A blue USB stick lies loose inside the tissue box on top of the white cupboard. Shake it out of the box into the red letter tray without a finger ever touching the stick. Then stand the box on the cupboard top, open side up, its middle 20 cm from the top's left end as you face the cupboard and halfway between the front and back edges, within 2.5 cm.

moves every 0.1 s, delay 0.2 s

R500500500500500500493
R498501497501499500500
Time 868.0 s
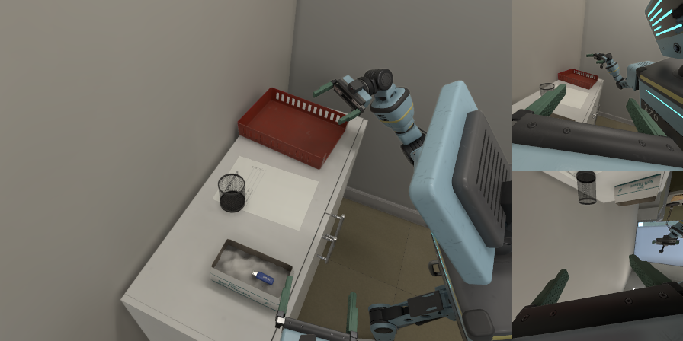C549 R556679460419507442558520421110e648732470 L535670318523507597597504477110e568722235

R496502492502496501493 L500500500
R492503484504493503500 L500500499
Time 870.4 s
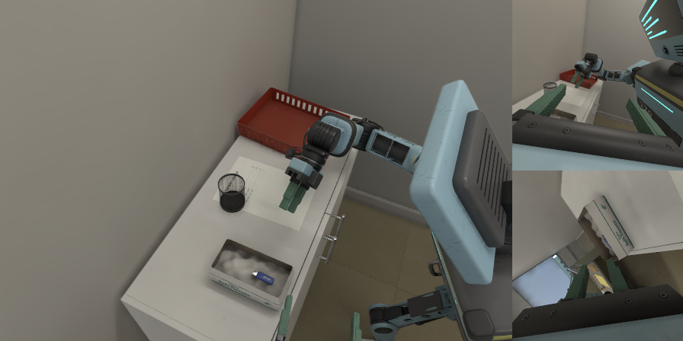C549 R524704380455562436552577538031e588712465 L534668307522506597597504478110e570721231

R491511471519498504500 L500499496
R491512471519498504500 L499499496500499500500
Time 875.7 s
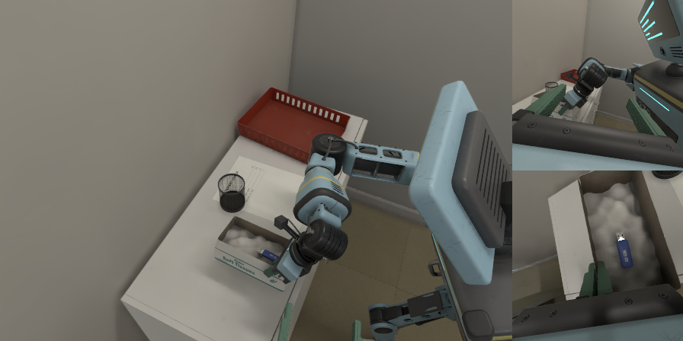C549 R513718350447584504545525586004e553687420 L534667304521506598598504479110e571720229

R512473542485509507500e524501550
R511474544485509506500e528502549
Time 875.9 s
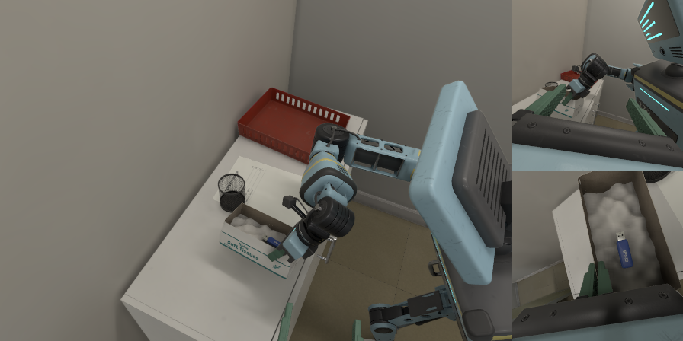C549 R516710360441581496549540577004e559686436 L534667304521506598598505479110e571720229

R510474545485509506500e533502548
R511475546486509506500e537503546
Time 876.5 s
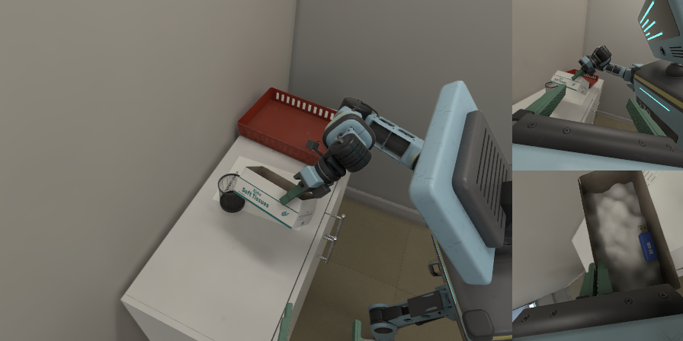C549 R523694391429569483555569547004e583688467 L534667304521506598598504479110e571720229

R508484552488509505500e561498530
R508486553488509505500e564496524
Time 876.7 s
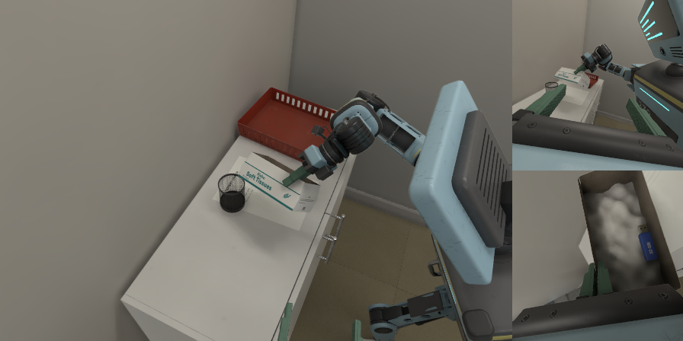C549 R525690402425564481556575536004e596688475 L534667304521506598598504479110e571720229

R507488554487510505500e567491519
R507490554488510504500
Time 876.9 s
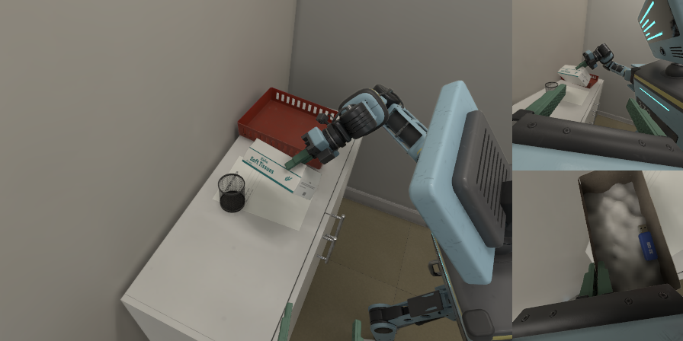C549 R527687414422559480555580524004e611687481 L534667304521506598598504479110e571720229

R507491554488510504500
R506493555488510504500
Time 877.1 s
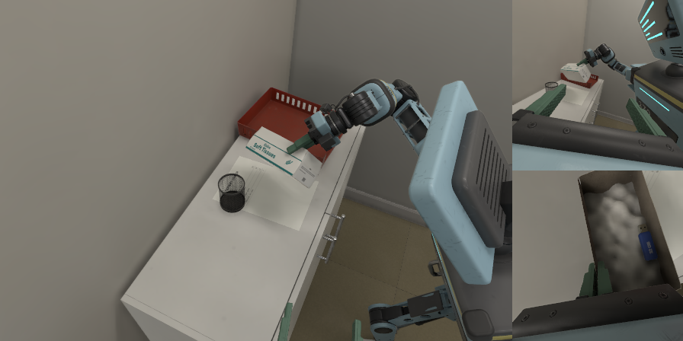C549 R528684426419555481554583512004e625684484 L534667304521506598598504479110e571720229

R506495556489510505500
R507497555489510505500
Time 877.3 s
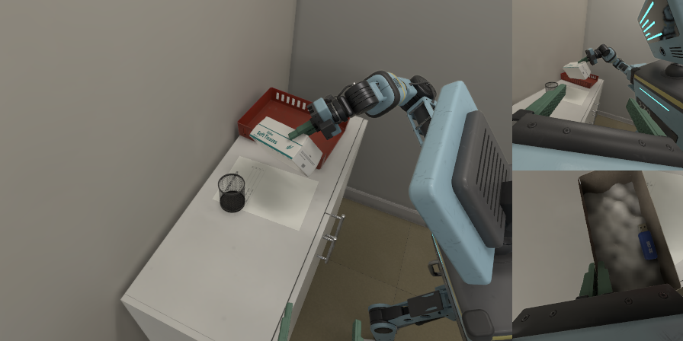C549 R529683438416551482552586500004e638681484 L534667304521506598598504479110e571720229

R507499555489511505500
R506500556489511506500e530497493
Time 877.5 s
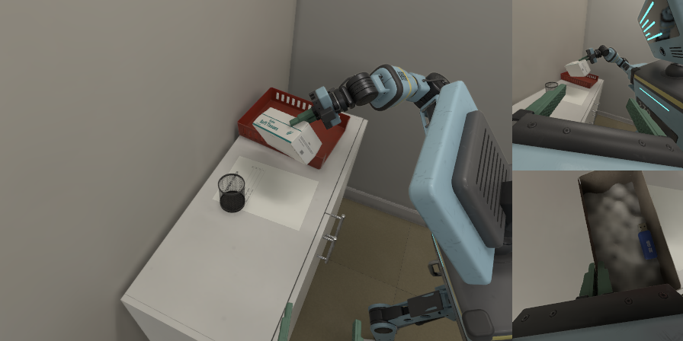C549 R530682450413546484548587488004e648679483 L534667304521506598598504479110e571720229

R506503556488511507500e525500493
R507505556488511507500e521502494
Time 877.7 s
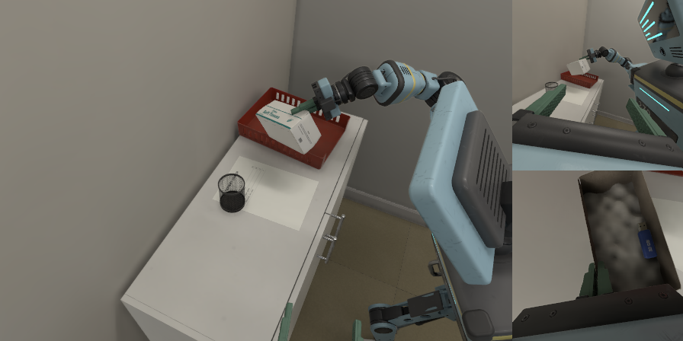C549 R531682459410543487544587480004e652677482 L534667304521506598598504479110e571720229

R508507553488512507500e516504495
R508507549488512508500
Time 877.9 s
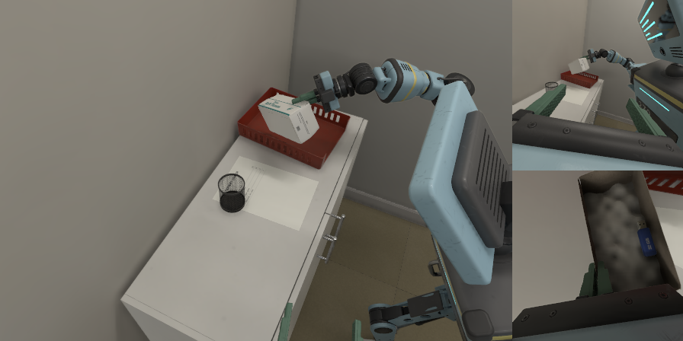C549 R533683475407535492536587465004e660678480 L534667304521506598598504479110e571720229

R508509545488511509500
R508508541489511510500
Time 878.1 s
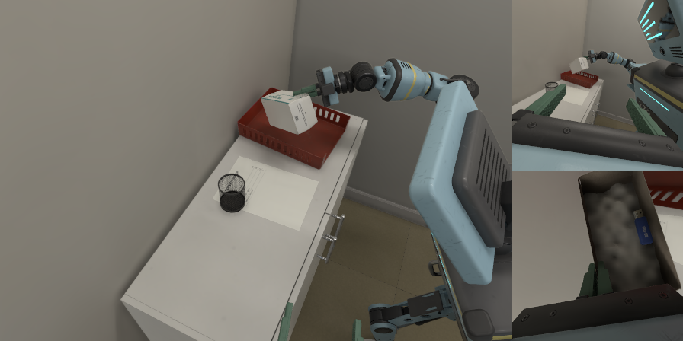C549 R534685486404529497527584454004e663679479 L534667304521506598598504479110e571720229

R509509537489511511500
R509510532488510511500
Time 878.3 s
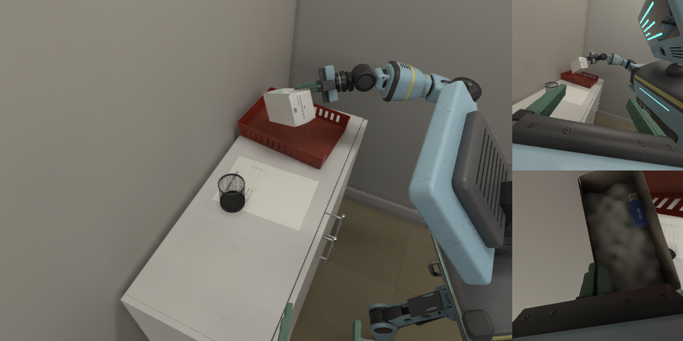C549 R536687495402522503516582445004e665681479 L534667304521506598598504479110e571720229

R510510528488509511500
R510509524488509512500
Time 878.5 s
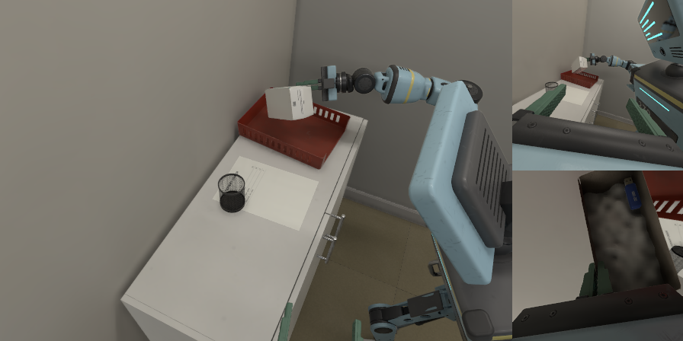C549 R538689503401514509505577436004e667684478 L534667304521506598598504479110e571720229

R510508520488508512500
R511508517488508512500
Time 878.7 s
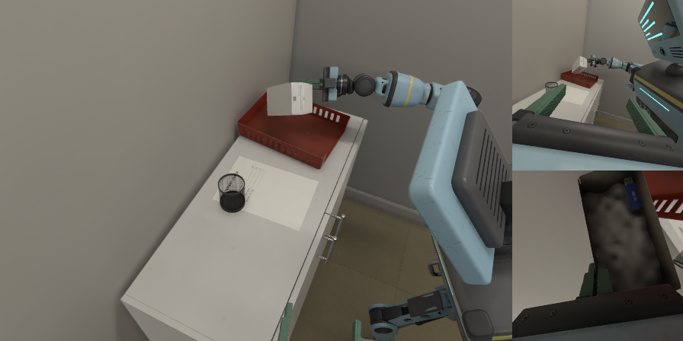C549 R540691508401506515494571429004e668690478 L534667304521506598598504479110e571720229

R511508513488507513500
R512508510488507513500
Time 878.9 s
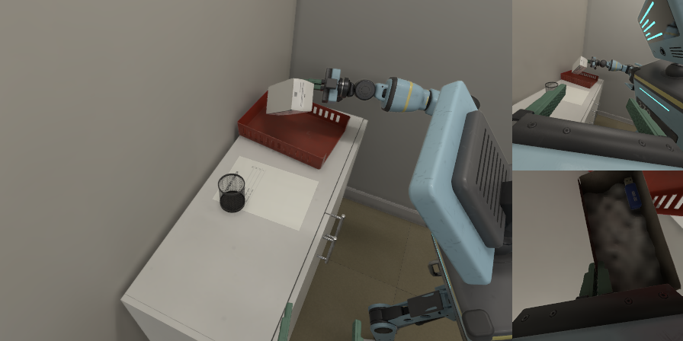C549 R542693512402499521483562424004e669696477 L534667304521506598598504479110e571720229

R512507508488506513500
R512506506488506513500
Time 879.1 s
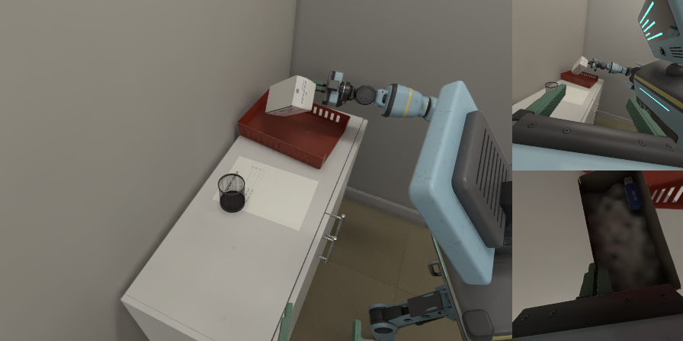C549 R545695515404491526473553419004e671703475 L534667304521506598598504479110e571720229

R512505504489505513500
R511505502490504511500
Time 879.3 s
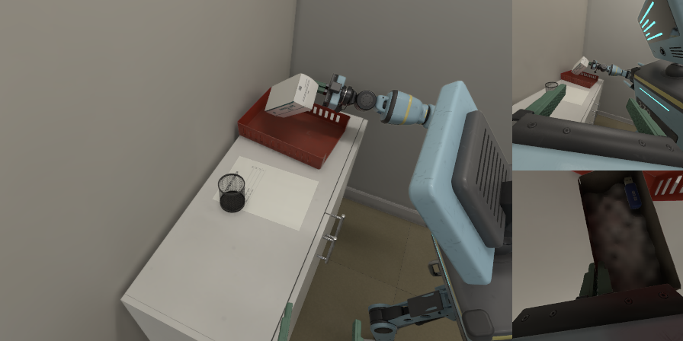C549 R548696516407484532465542416004e671709473 L534667304521506598598504479110e571720229

R508504501492503509500
R503502501494502506500
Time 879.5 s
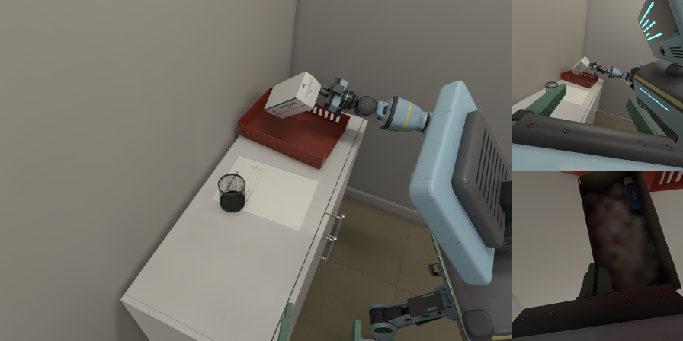C549 R550697517409479536459532415004e672715470 L534667304521506598598504479110e571720229

R488497502497501503500
R478494503
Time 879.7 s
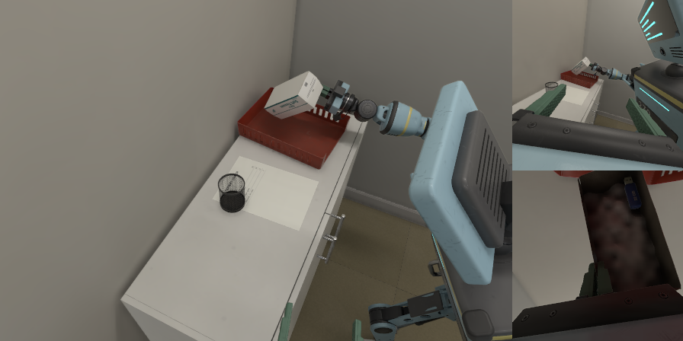C549 R551698517411477539456525414004e672717469 L534667304521506598598504479110e571720229

R495498501e498490505
R516504497e514504491
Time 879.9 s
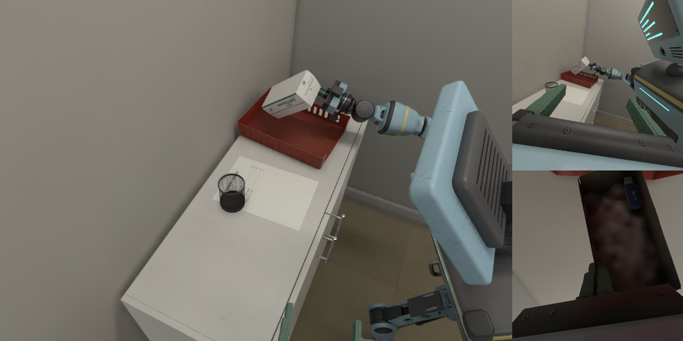C549 R546697518411476539455524414004e668714472 L534667304521506598598504479110e571720229

R506500499
R485494503
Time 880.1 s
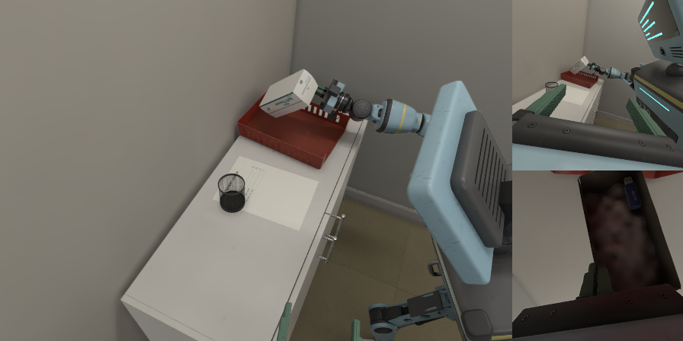C549 R549698517411477539455524414004e671714471 L534667304521506598598504479110e571720229

R494499501
R518506497
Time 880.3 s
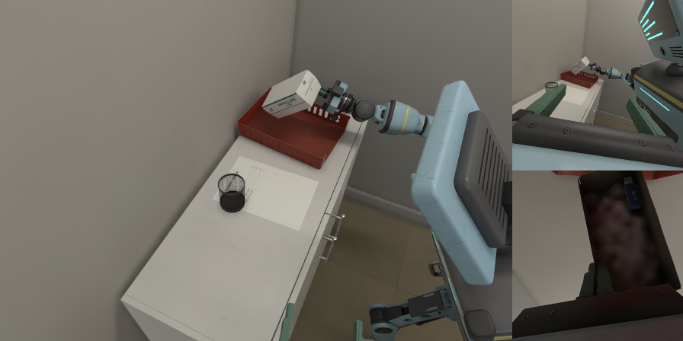C549 R546696518411476539456524414004e668713473 L534667304521506598598505479110e571720229

R521504496
R508500498
